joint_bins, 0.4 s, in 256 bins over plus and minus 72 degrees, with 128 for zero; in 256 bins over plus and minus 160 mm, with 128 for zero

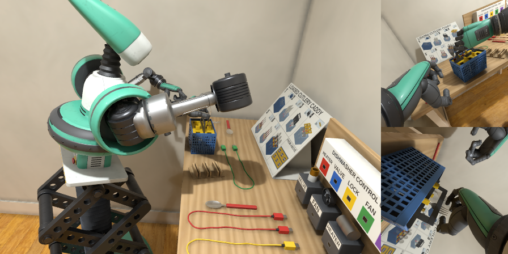R joints 121 22 -118 136 12 -91 33, 468 -2 157, 90 -40 -19, 40 92 -3, 20, tips 17 22 107, 17 71 108, 6 44 73, -10 40 64, -22 41 56. L joints 2 44 21 131 90 -72 -11, 413 202 115, 7 -49 -87, -73 57 -37, 19, tips 16 -23 107, 17 -71 108, 6 -43 74, -10 -41 66, -21 -40 59. Torso joints 209. Base. Camera -120 -855 583, 45 78 -43, 88 -47 7

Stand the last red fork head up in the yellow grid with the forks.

130 125 133 131 135 124 128 53 128 128 128 128 128 128 128 128 129 128 128 129 128 127 129 128 128 128 128 128 128 128 52 128 128 128 128 128 128 128 128 128 128 128 128 128 128 128 128 128 128 128
